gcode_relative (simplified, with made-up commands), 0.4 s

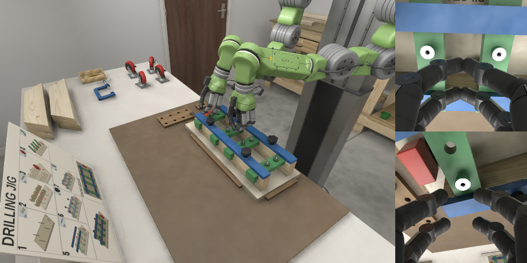R 559 -139 988, 33 -10 -94, 30 95 1, 26, tips 18 -21 147, 18 21 147, -18 21 146, -18 -21 146. L 527 31 991, 0 0 -100, 0 100 0, 0, tips 18 7 144, 18 -4 145, -18 -6 144, -18 5 144. Base. Camera 997 521 1481, -40 -68 -61, -85 52 -1

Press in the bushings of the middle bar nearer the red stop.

T1 G91 G1 X7.2 Y-83.7 Z-15.9 A-0.5 B0.3 C1.0 S27.2
T1 M100 (thumb) 0.0 -1.0 -0.1
T1 M100 (middle) 0.0 1.2 0.0
T2 G91 G1 X0.2 Y-36.1 Z-16.5 A0.0 B0.0 C0.0 S0.2
T2 M100 (thumb) 0.0 14.0 7.8
T2 M100 (index) 0.0 -19.3 12.1
T2 M100 (middle) 0.0 -19.6 11.7
T2 M100 (ring) 0.0 19.6 11.6
